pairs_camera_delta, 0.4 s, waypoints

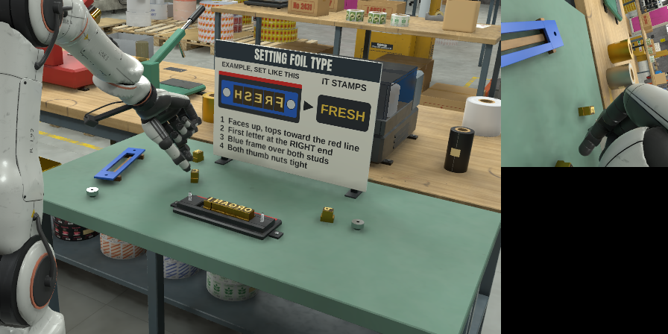R -154 -19 1367, 50 81 31, 0 -37 93, 22, tips 21 36 176, 22 97 178, 9 62 105, -14 57 94, -31 56 85. Base. Camera 553, 4 -93 -37

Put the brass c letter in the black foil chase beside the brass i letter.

position x=+15 y=+26 z=+12 rotation rx=+0.1 ry=+0.0 rz=+0.0 grip=-7 thumb thumb_x=+0 thumb_y=+5 thumb_z=+0 index index_x=+0 index_y=-5 index_z=+0 middle middle_x=+0 middle_y=+0 middle_z=+1 ring ring_x=+0 ring_y=+0 ring_z=-1 little little_x=+1 little_y=+0 little_z=-1 | base forward=+0 left=+0 turn_left=+0.0
